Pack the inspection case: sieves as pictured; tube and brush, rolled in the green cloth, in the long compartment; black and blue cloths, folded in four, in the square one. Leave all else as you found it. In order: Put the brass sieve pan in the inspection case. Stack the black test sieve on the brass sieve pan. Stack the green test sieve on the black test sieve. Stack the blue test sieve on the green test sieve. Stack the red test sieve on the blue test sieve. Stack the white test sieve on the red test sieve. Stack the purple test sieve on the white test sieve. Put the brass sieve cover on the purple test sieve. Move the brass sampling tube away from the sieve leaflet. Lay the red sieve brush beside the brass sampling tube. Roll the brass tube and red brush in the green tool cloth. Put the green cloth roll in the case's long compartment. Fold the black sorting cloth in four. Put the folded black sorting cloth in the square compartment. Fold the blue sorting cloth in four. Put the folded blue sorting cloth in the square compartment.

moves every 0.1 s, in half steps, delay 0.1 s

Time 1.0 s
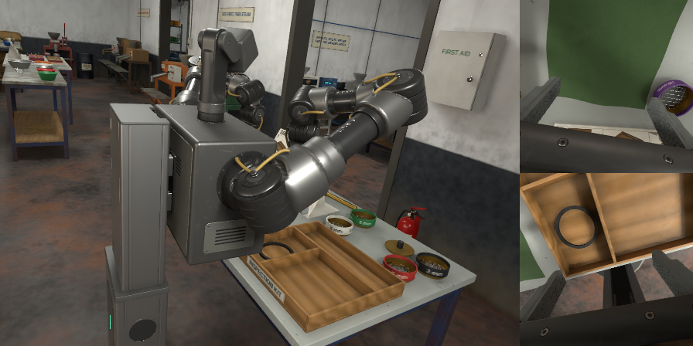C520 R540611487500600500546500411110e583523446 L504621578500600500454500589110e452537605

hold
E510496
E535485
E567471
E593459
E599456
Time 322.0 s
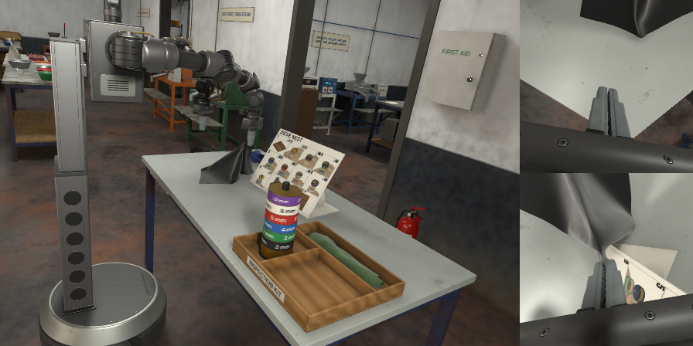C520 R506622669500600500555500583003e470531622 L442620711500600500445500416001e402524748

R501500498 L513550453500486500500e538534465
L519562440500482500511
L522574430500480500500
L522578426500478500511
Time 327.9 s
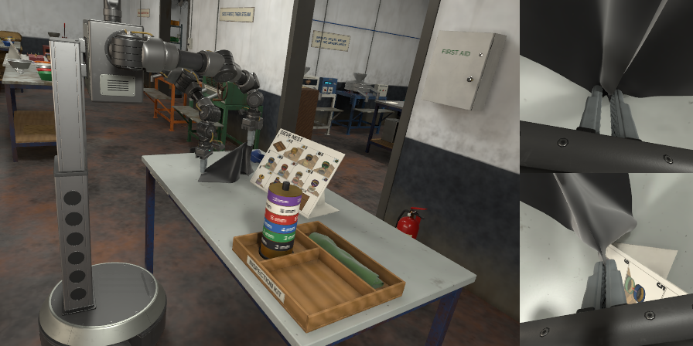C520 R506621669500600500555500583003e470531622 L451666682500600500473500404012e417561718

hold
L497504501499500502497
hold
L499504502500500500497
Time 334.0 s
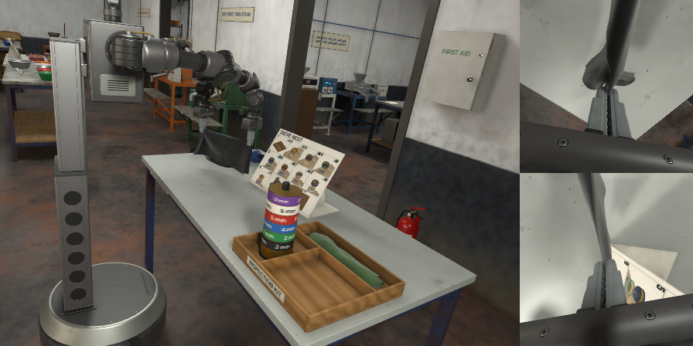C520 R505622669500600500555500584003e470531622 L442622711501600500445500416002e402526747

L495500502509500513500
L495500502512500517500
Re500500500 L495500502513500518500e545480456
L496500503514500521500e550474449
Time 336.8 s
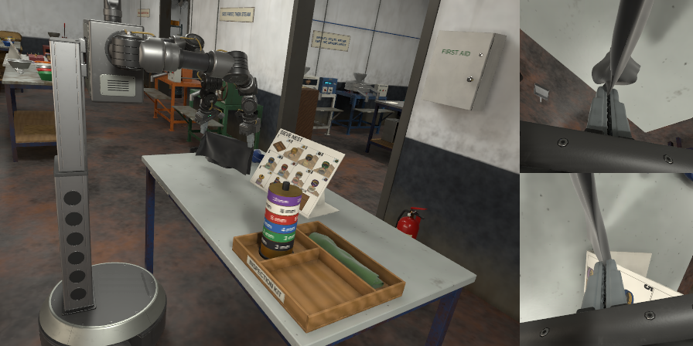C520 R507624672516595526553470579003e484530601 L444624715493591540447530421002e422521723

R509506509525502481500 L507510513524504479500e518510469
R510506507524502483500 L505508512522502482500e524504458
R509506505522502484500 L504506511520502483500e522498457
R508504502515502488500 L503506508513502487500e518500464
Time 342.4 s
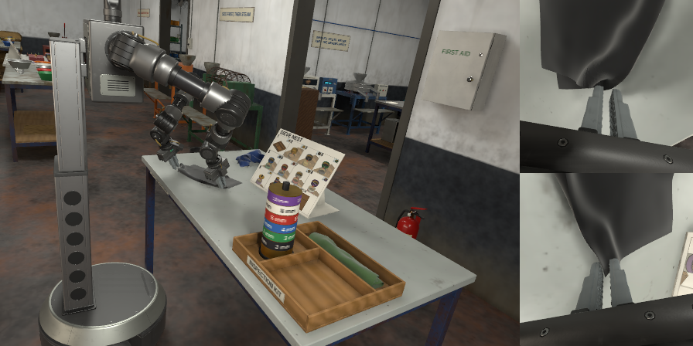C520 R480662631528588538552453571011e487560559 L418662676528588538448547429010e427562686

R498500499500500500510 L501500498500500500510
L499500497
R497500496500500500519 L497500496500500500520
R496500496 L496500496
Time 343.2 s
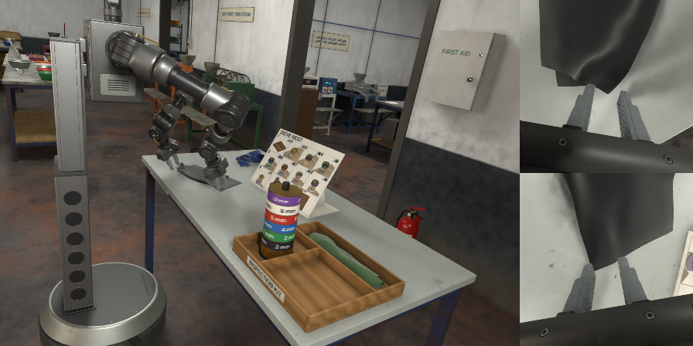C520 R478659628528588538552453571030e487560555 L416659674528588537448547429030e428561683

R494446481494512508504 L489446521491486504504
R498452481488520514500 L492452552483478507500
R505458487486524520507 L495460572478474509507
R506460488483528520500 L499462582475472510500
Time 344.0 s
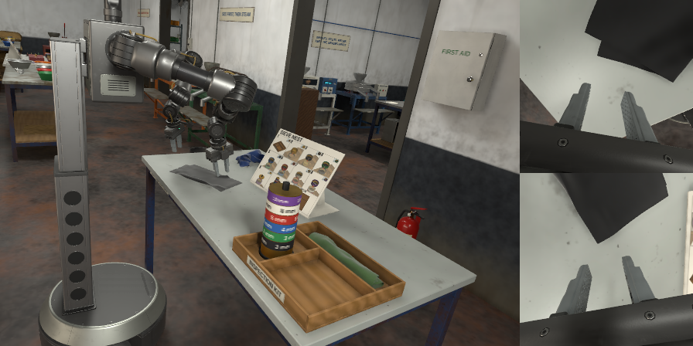C520 R479642621515598516580479556043e492545561 L415642697509598519472521406043e414539733

R504460484481530520500 L500462576474470507500e370472633
R504464488484526519500 L499464569478474507500
R504470488487522516503 L499470560481478506503
R504478488491518513500 L501476543486482506500
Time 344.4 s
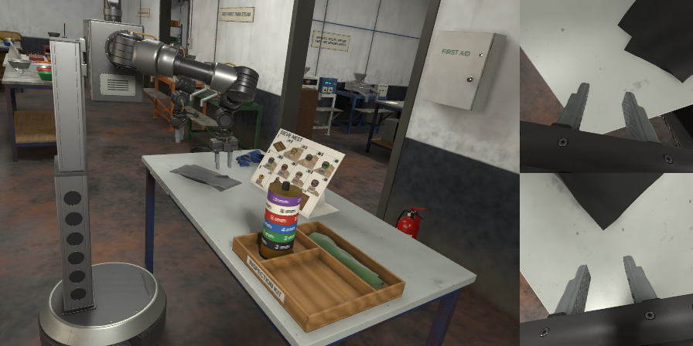C520 R480636619505600504590493544046e493540564 L414636709503600506487507401046e397535751

R503484490493512510500 L500482531489488504500
R500492496 L501490516495494502500
hold
R500500500500502500500
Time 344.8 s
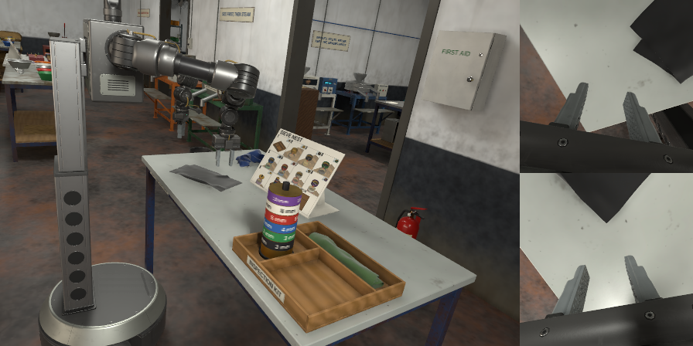C520 R480633618500600500593500537046e493537565 L415633715500600500494500400046e386531758

R501500498
R501500498
hold
R502502505500498500500 L503502499500496500500
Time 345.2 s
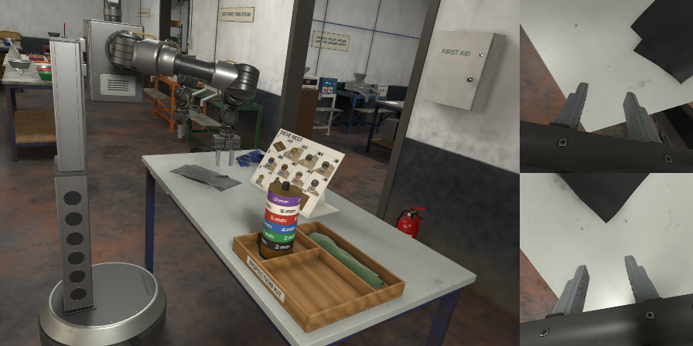C520 R480633617500600500593500537046e493537565 L415633714500600500494500400046e386531758

R504506513500494500500 L506508496500490500500
R510512525500488500497 L515512492500482500497
R514518534500484500500 L522518487500474500500
R518524540500482500500 L528520485500468500500
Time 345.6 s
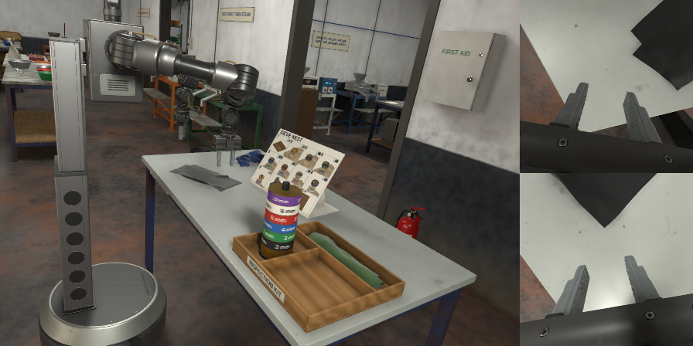C520 R481634621500600500591500541046e493538567 L417635714500600500502500400044e388532757

R519526546500480500500 L529524483500466500500
R521524547500480500500 L531522484500464500500
R519524548500480500500 L531524484500464500500
R519524548501480498496 L532524485500464500496
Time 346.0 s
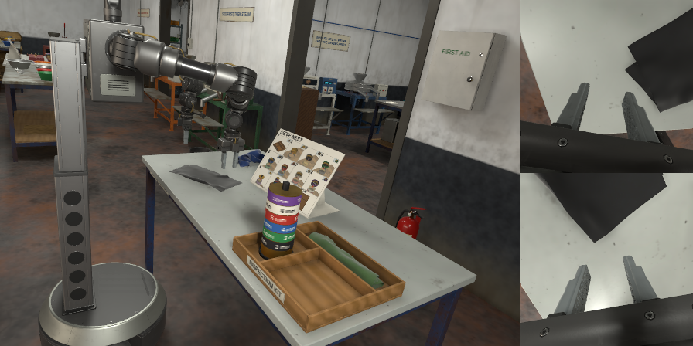C520 R486640631499600500584501555043e491541578 L423640710500600500529500404043e394538752

R519526548501480498500 L531524484500464500500
R520526548501478498500e484508554 L531524482500462500500
R520526548500478500500 L531524482500462500500
R520526548500478500497 L531526484500464500497e523522476
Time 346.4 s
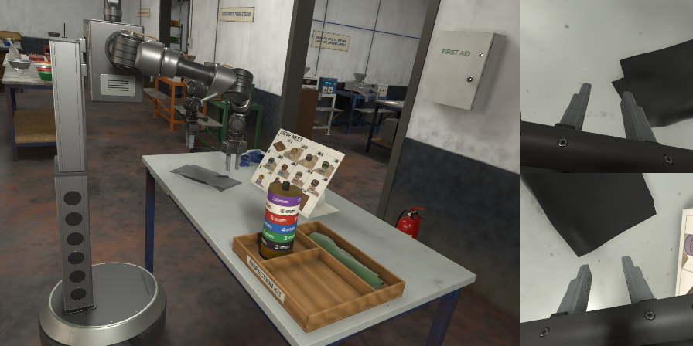C520 R490645640500600500575500566039e487543589 L429645707499600500552500415039e399543748

R518528545501480498500 L531526484501464498500e521520477
R518534540501482498500 L529532483501464498500e519526476
R515540537501482498500 L531538480501464498500e518534473
R514542534500482500500 L530544481500466500500e517538471
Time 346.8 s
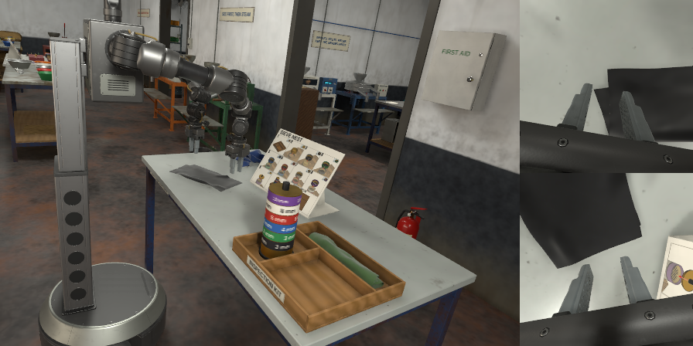C520 R493652648500600500566500575036e482548599 L435651704500600500571500430036e403548743

R511538530500484500500 L526542484500470500500e514536471
R510532525500488500497 L520534488500476500500e512528477
R506522519501492498497 L513524491501482498500
R504514511501494498497 L508514493500488500500
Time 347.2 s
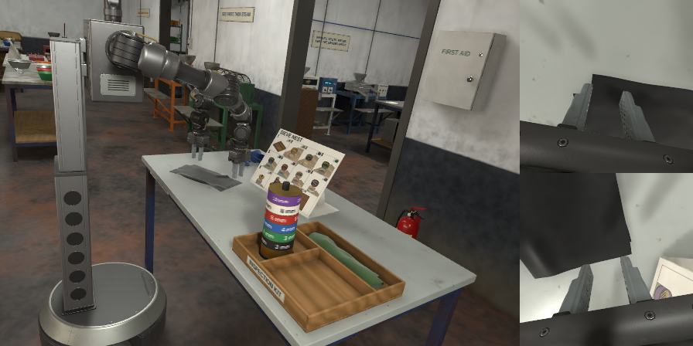C520 R495658653499600500559501581033e477552606 L439658701500600500581500442036e405553739

hold
L503502499
hold
hold
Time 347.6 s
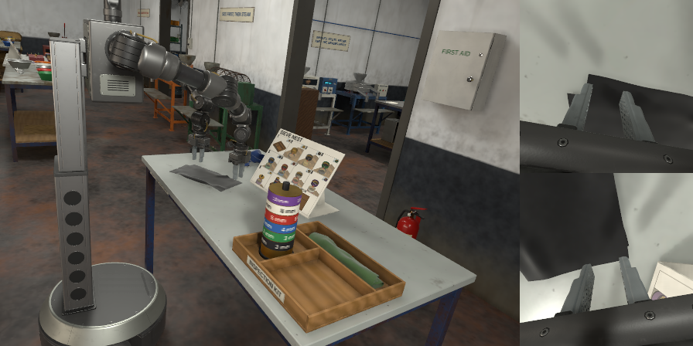C520 R495659654500600500557500582033e475553608 L440659701500600500584500445036e406555737

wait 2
R500504500 L500504500
R501510498 L500510500
R501518498 L503518499
R502522496 L504522500
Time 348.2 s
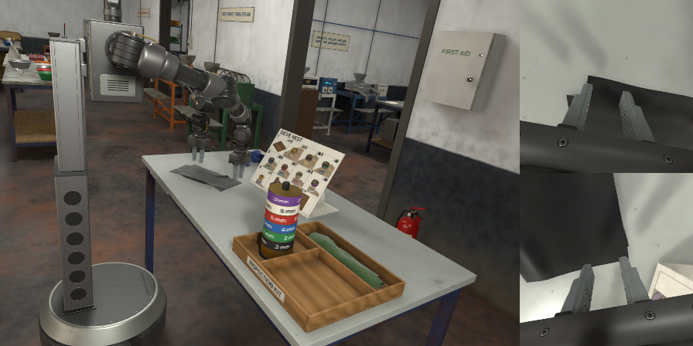C520 R496661654500600500557500582033e474555608 L440661701500600500584500445036e406556736

R501524498 L504524500
R504522497 L504522502
R503520499 L502518501
R500516500 L500514500
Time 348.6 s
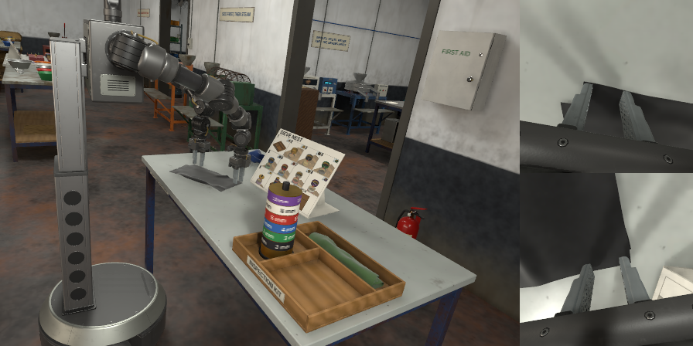C520 R496665653500600500558500582033e471559610 L441665701499600500584500445036e406559735

R500510500 L500510500
R500508500 L500508500
L500504500501500498497
L500504500500500500496
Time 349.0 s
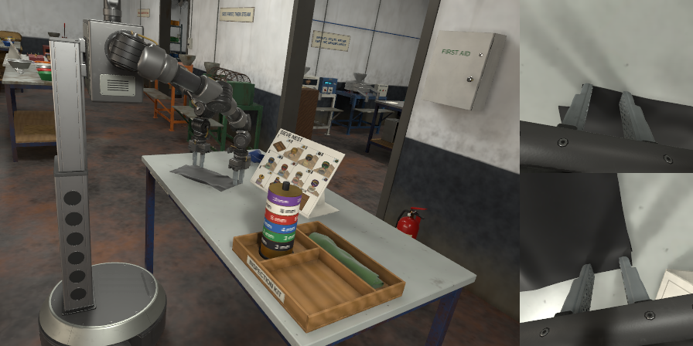C520 R496666653500600500558500582033e470560611 L441666701500600500584500445036e406560734

L499504502500500500509
hold
hold
hold
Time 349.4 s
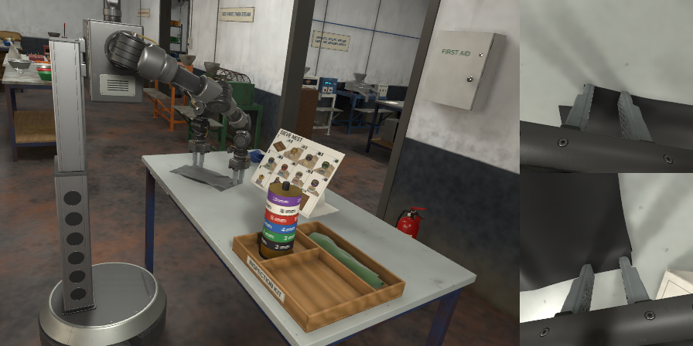C520 R496666653500600500558500582033e470560611 L441666701500600500583500445035e406560734

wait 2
R499506497500500500497 L502504501500500500495
R497506496500500500493 L504504500500500500490
R496506494 L505504498
R496506494500500500490 L506504496500500500494
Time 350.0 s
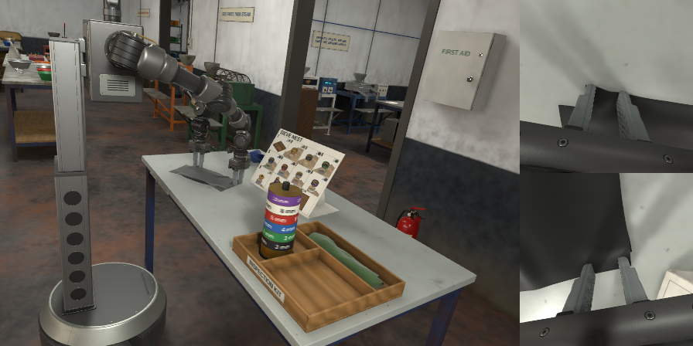C520 R496666653500600500558500582026e470560611 L441666701500600500583500445025e406560734

hold
R497506496500500500497 L505504498500500500496
R496506494 L506504496
R496506494500500500496 L506504496500500500495
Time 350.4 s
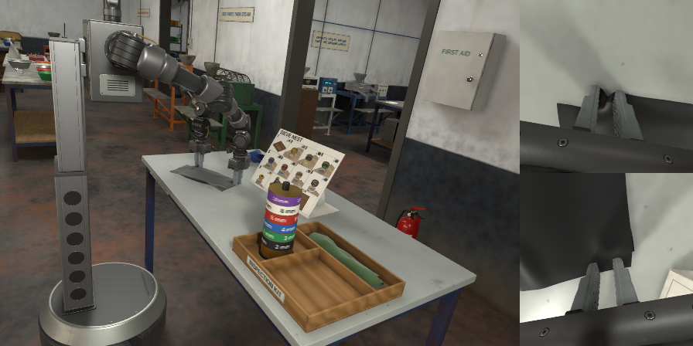C520 R495666652500600500557500582018e471559609 L442666700500600500583500445018e406560734

R496506494 L506504496
R498506495500500500496 L504504497500500500497
R496506494 L504504496
R496506494500500500497 L504504496500500500497
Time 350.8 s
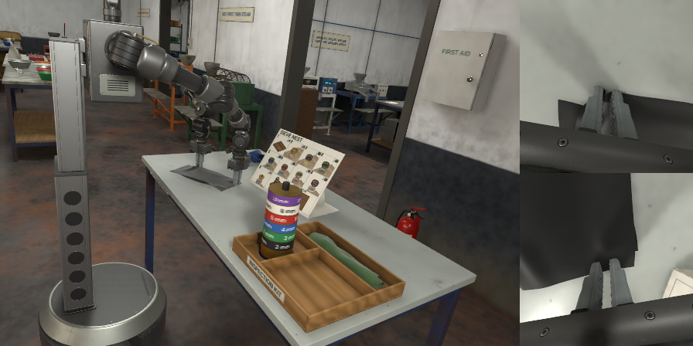C520 R495666652500600500557500582011e473559608 L443666700501600500583499445010e407560733

R496506494 L506504496
R498506495500500500495 L505504498500500500495
R498506495 L505504498
R497506496 L504504497
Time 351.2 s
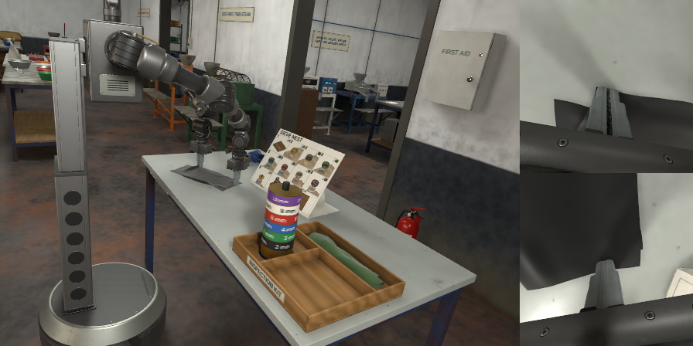C520 R494666651500600501558499582000e474559606 L444666699501600500583499445002e408560732

hold
hold
R499506497
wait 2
R499500497498502499510
R499494497498504499524
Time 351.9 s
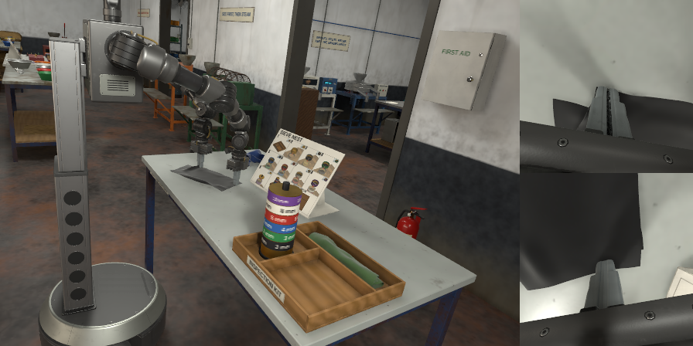C520 R494666651500600501558499582000e474558606 L444666699501600500583499445002e408560732

R504490500
R511490505500502500527
R513496509
R512500508
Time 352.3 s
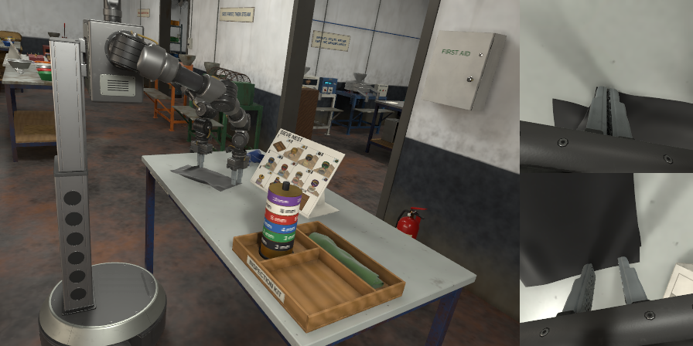C520 R495665651500600500559500581036e475558606 L444666699501600500583499445002e408560732

R506506505
R504508502
R502510501
R502508501
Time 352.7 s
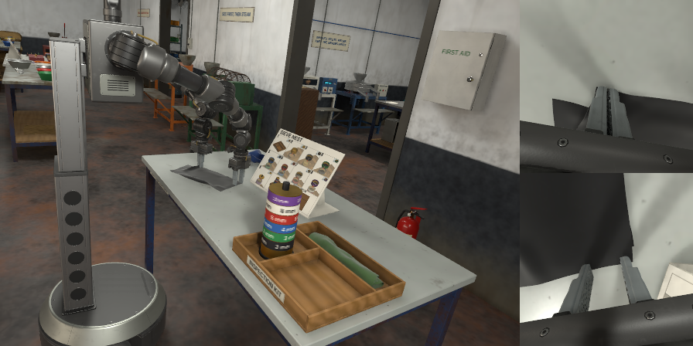C520 R496665652500600500559500581036e473559608 L444666699501600500583499445002e408560732

R500506500
R500504500
R500504500
hold
hold
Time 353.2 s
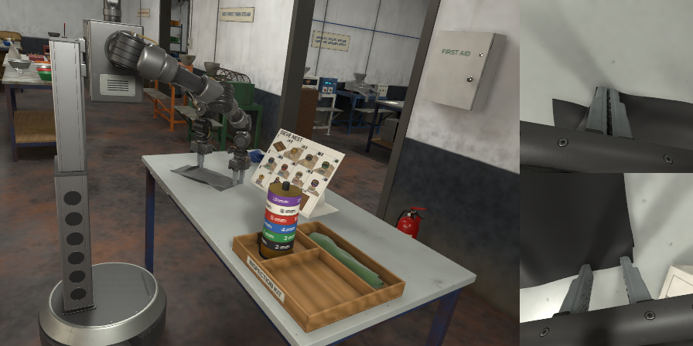C520 R496666652500600500559500581036e472560609 L444666699501600500583499445002e408560732

R500504500500500500497
R498504499
hold
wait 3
R501504498500500500497
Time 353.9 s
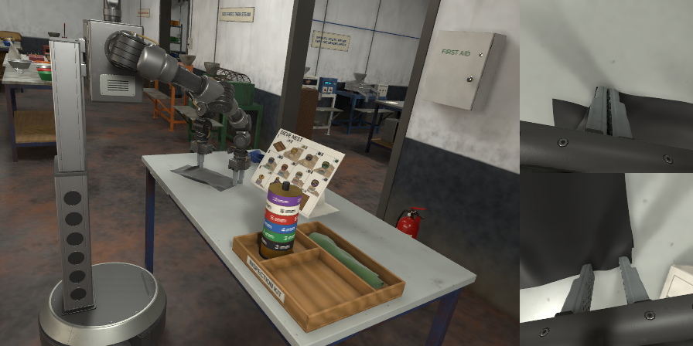C520 R496666652500600500559500581033e472560608 L444666699501600500583499445002e408560732

R499504497
hold
hold
hold
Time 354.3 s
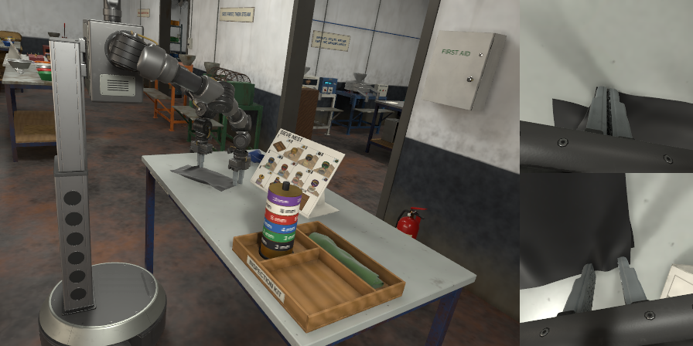C520 R496666651500600500559500581030e472559608 L444666699501600500583499445002e408560732

R501504498500500500497
R499504497
hold
hold
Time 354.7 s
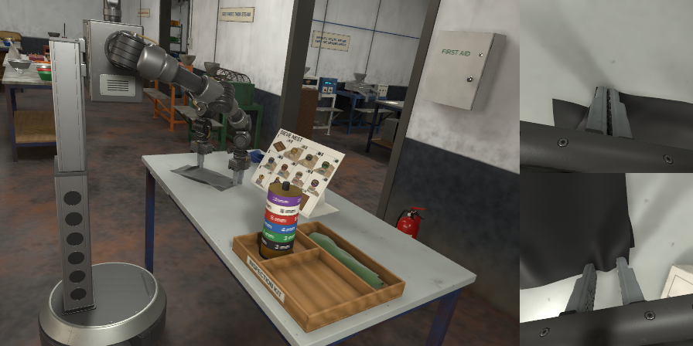C520 R496666651500600500559500581027e473559608 L444666699501600500583499445002e408560732

hold
R501504498500500500497
R499504497
hold
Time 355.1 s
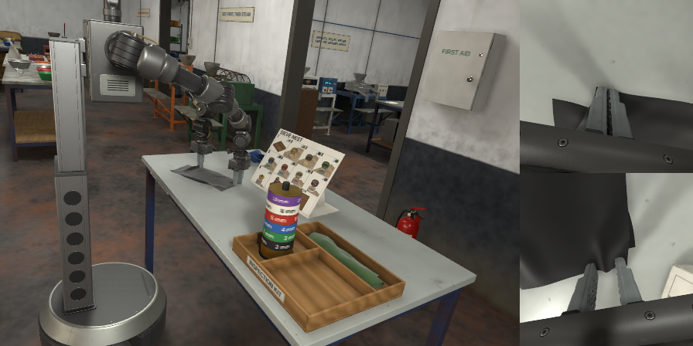C520 R496666651500600500559500581024e473559608 L444666699501600500583499445002e408560732

hold
hold
R499504497500500500497
hold
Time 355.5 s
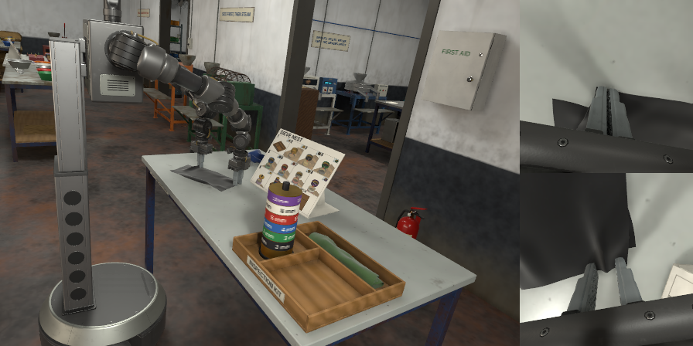C520 R496666651500600500559500581024e473559607 L444666699501600500583499445002e408560732

hold
hold
R499504497500500500497
hold
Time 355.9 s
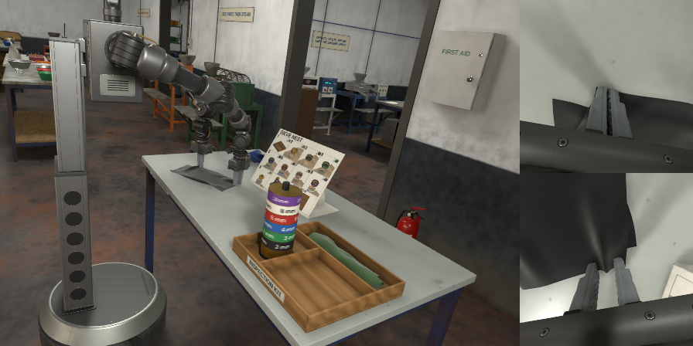C520 R496666651500600500559500581018e473559607 L444666699501600500583499445002e408560732

hold
hold
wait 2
R499504497498500499497
R497504496498500499493
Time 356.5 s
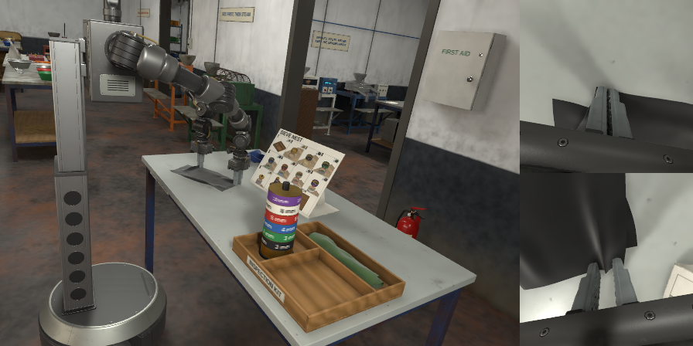C520 R495666651500600501559500581017e473559607 L444666699501600500583499445002e408560732

R497504496
R499504497500500500497
R499504497
R499504497
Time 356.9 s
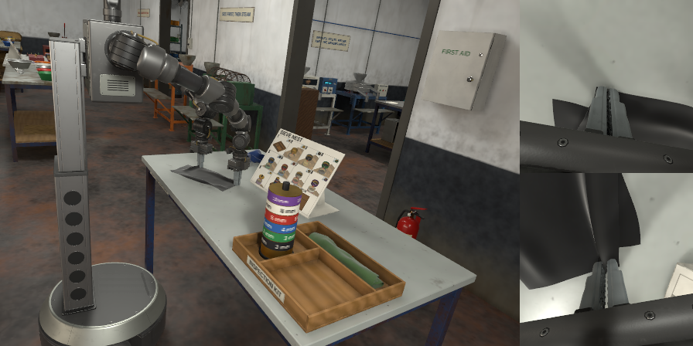C520 R495666650500600500559500581005e474559606 L444666699501600500583499445002e408560732

hold
R499504497
hold
R499504497500500500495
hold
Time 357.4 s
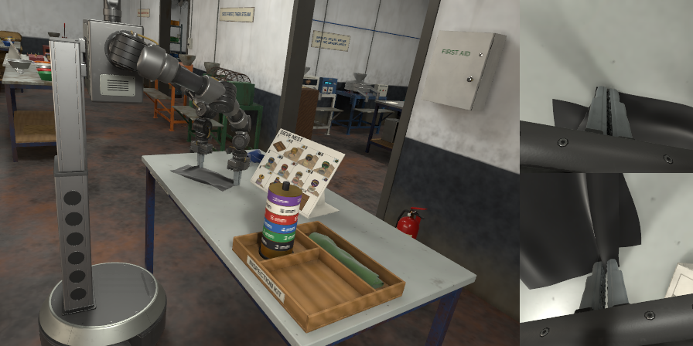C520 R495666650500600500559500581005e474559606 L444666699501600500583499445002e408560732

R499504497
hold
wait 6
R499500497 L500498500
R499494497 L498490499
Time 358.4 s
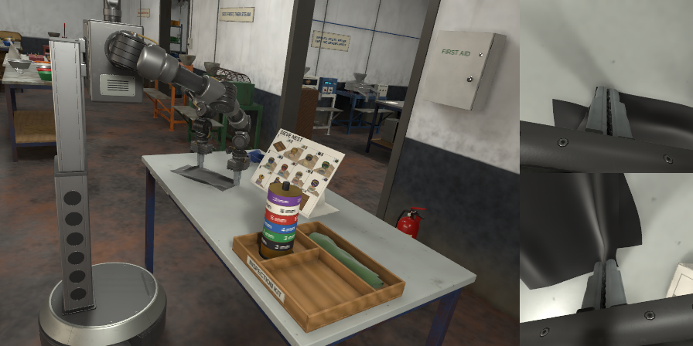C520 R495666650500600500559499581002e474559605 L444666699501600500583499445002e408560732

R498486495 L496478498502498501500
R498476495 L496466496
R493470492500498500500 L493456492500498500500
R491466491 L488452489499498502500
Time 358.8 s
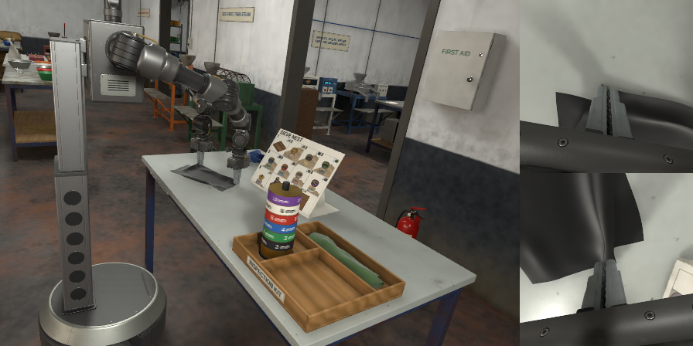C520 R494662649500600500559500581002e477555603 L443661698501600500584500446002e408557734

R490464488500496500500 L485448486
R488462487 L485446481499498502500e505464512
R488464483499496502500e522464475 L481446479500498500500
R486464479 L479446476
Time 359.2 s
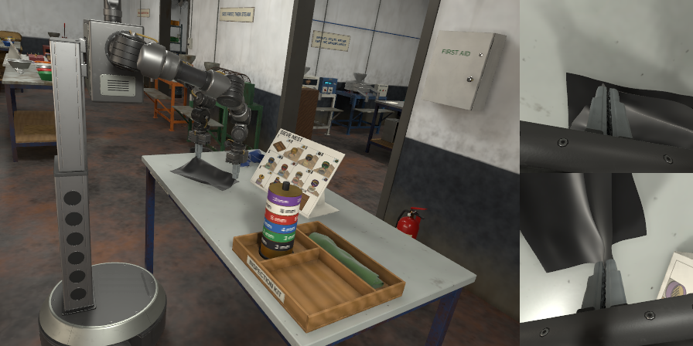C520 R492656647501600500557499582002e481551599 L441651695500600500585500447002e408552736

R484466478500496500500 L476450472500498500500
R481468475500496500500 L473454469
R482470473500496500500 L474456467499498502500
R483472471499496502500 L473458464501498503500
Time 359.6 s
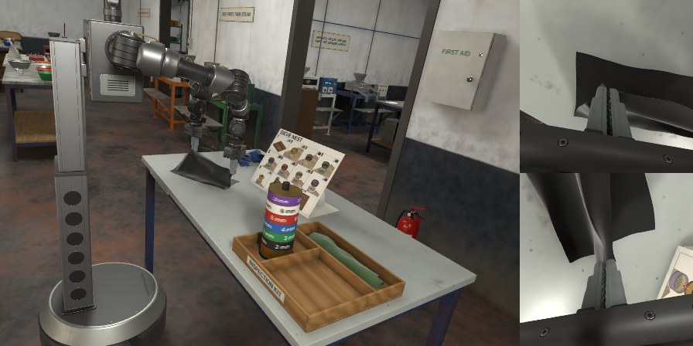C520 R489649642500600500555500584002e486544592 L436641689501600500585499448002e409546737

R481474470 L472462463e522466487
R481476470500496500500 L471464460500498500500e526462480
R480478469500496500500 L469468460500496500500e527462478
R480478469500496500500 L468470457e528468472
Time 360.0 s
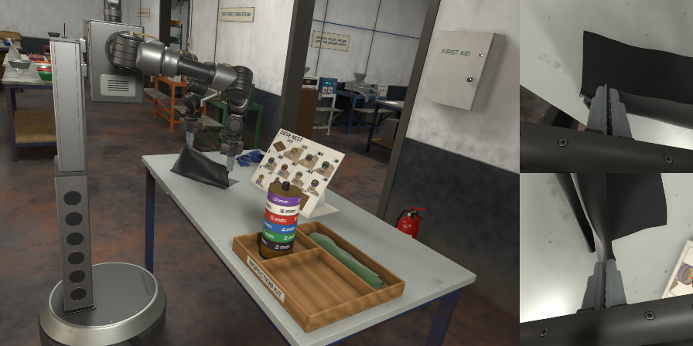C520 R485644636500600501553499585002e489540586 L430634681501600500586499449002e414539734

R479482467500496500500 L466474456e532468464
R478488464500496500500 L465480453499498502500e532474460
R479494462498496499500 L466488452
R479498462497496501500 L465496449499498502500
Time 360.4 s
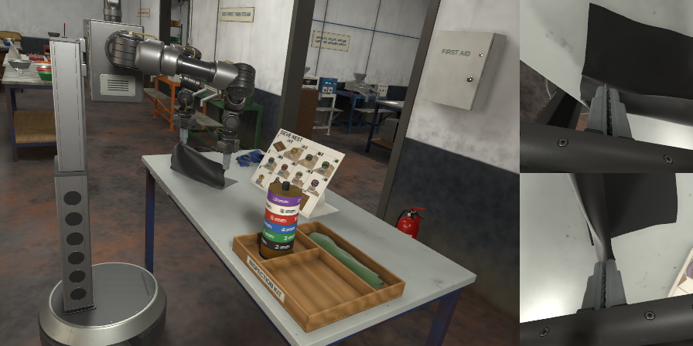C520 R481641630500600501551499586002e491538580 L424630672501600500587499451002e420534727

R480502465 L467502450
R479504467500496500500 L467508450500498500500e532502442
R481508470 L471512456502498501500e532498442
R486508475 L475514460e526502448
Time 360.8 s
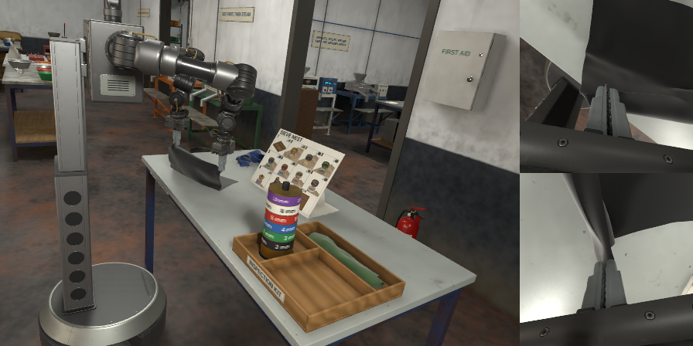C520 R477642624500600500548500588002e492539575 L418631663501600500588499452002e425535717

R489510481500498500500 L482514473e515508465
R494506490 L488512483e509508478
R497504496 Le502508492
L497502496
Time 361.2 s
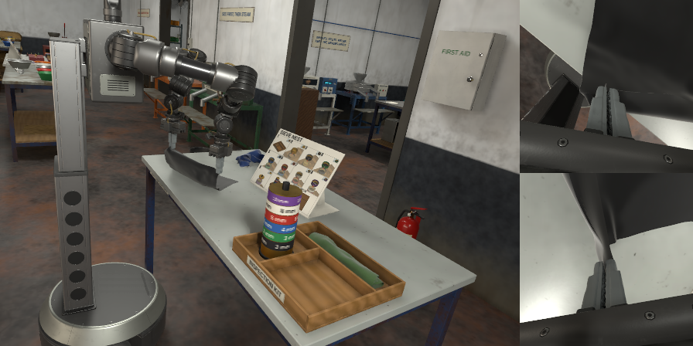C520 R475643621500600501548500588002e492540573 L415633659500600500588500452002e428537711

L498500499
hold
hold
hold
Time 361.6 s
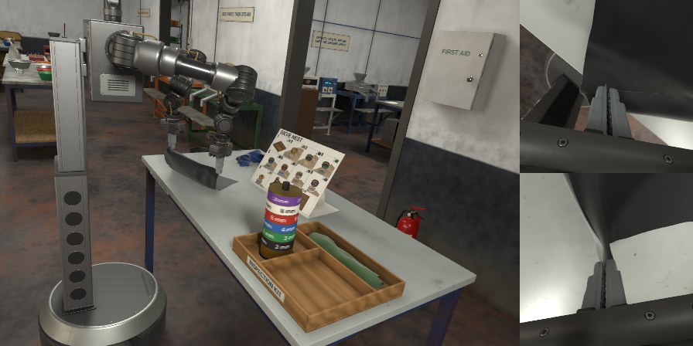C520 R475643621500600501548500588002e492540573 L415633658500600500588500452002e427537711

hold
hold
R502498505 L504498509
R505496512500502500500 L509500518
R510494521500504500500 L514500530500502500500
